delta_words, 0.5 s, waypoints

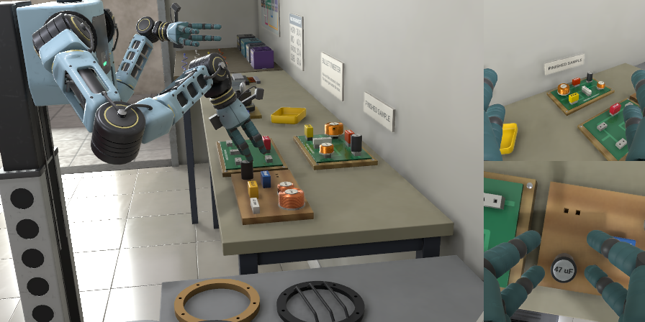R 6 398 1287, 42 90 12, 27 0 -96, 39, tips 19 -28 131, 19 27 131, -19 27 131, -19 -27 131. L -118 171 1785, 88 7 -47, -47 1 -88, 112, tips 19 66 131, 19 -66 131, -19 -66 131, -19 66 131. Base. Camera 483, -1 31 95, 100 5 0

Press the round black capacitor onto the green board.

R down 29 away 1 tipaway 0 close 10t500505500i500495500m500495500r500505500 L right 0 B500500500
